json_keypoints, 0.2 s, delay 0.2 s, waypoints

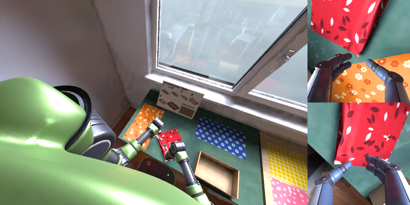R 272 -39 68, 23 -10 -97, 87 -42 25, 32, tips 0 -25 146, 12 24 147, -12 24 147. L 360 144 67, 23 -11 -97, -87 42 -25, 33, tips 0 25 145, 12 -24 146, -12 -24 147. Base. Camera 95 32 1010, 50 25 -83, 45 -89 0
{"right": {"points": [244.3, -26.8, 183.8, 249.0, -28.4, 61.1, 294.6, -50.3, 74.2], "thumb": [0.0, -25.3, 145.8], "index": [11.5, 23.9, 147.0], "middle": [-11.5, 24.2, 146.6]}, "left": {"points": [331.9, 157.2, 182.6, 336.7, 155.5, 59.8, 382.6, 133.4, 73.2], "thumb": [0.0, 25.4, 145.2], "index": [11.5, -24.4, 146.4], "middle": [-11.5, -24.3, 146.6]}, "base": [0.0, 0.0, 0.000]}

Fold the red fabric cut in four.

{"right": {"points": [295.1, -65.3, 192.9, 297.1, -66.0, 70.2, 347.5, -71.9, 82.1], "thumb": [0.0, -25.2, 145.8], "index": [11.5, 23.6, 146.9], "middle": [-11.5, 24.5, 147.1]}, "left": {"points": [320.4, 139.7, 191.9, 322.1, 139.6, 69.1, 372.6, 133.5, 80.9], "thumb": [0.0, 26.0, 145.2], "index": [11.5, -24.2, 146.4], "middle": [-11.5, -24.1, 147.1]}, "base": [-0.1, -0.2, 0.000]}
